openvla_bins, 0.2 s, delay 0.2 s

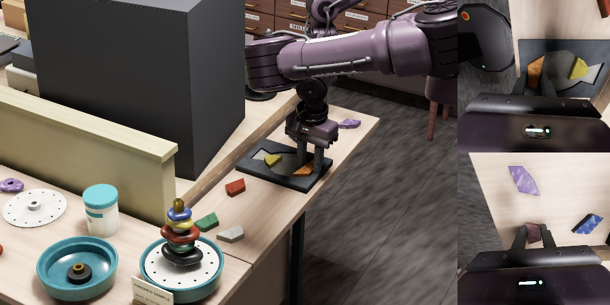R 229 -103 1955, 2 84 55, -53 47 -70, 29. L 185 27 1738, 2 83 55, -81 -31 50, 29. Base. Camera 1007, -1 -84 -55

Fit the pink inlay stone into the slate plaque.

124 120 118 128 119 122 59 122 120 120 128 121 124 68 128 128 128
